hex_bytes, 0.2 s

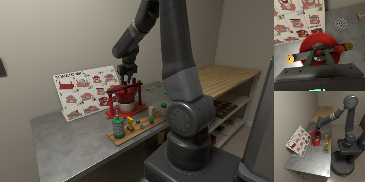R -83 268 858, -20 91 36, 86 0 50, 35. Base. Camera 475, -2 36 93, 100 4 0

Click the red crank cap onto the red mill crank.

8008008008008008008F3800800800
